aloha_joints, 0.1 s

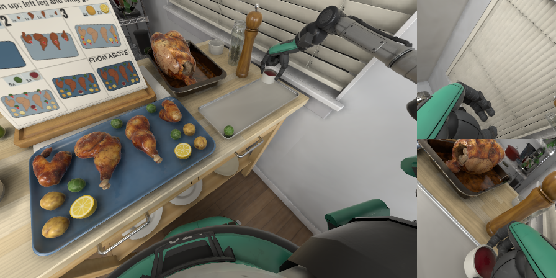R joints 84 65 -74 70 103 -60 -34, 597 -408 81, 0 0 -100, 84 55 0, 31, tips 15 15 124, 13 77 125, 7 45 64, -10 41 57, -22 41 52. L joints 126 78 -105 120 -38 4 143, 522 140 382, 60 -62 -51, -37 34 -86, 14, tips 15 -32 124, 24 -62 125, 6 -61 125, -10 -40 66, -21 -39 60. Torso joints 268. Base. Head -14 49. Camera 117 -19 411, 55 -16 -82, -25 -97 2
[2.204, 1.366, -1.830, 2.094, -0.668, 0.077, 2.493, 0.15, 0.015, -0.032, 0.124, 0.024, -0.062, 0.125, 0.006, -0.061, 0.125, -0.010, -0.040, 0.066, -0.021, -0.039, 0.060, 1.460, 1.129, -1.299, 1.218, 1.801, -1.056, -0.592, 0.32, 0.015, 0.015, 0.124, 0.013, 0.077, 0.125, 0.007, 0.045, 0.064, -0.010, 0.041, 0.057, -0.022, 0.041, 0.052, 0.268, 0.000, 0.000, 0.000, -0.250, 0.864]

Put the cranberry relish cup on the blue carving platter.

[2.204, 1.367, -1.830, 2.094, -0.668, 0.077, 2.493, 0.15, 0.015, -0.032, 0.124, 0.024, -0.061, 0.125, 0.006, -0.062, 0.125, -0.010, -0.040, 0.066, -0.021, -0.039, 0.060, 1.460, 1.132, -1.299, 1.221, 1.800, -1.056, -0.591, 0.17, 0.016, 0.050, 0.114, 0.019, 0.042, 0.114, 0.007, 0.045, 0.063, -0.010, 0.042, 0.057, -0.021, 0.042, 0.051, 0.268, 0.000, 0.000, 0.000, -0.250, 0.864]
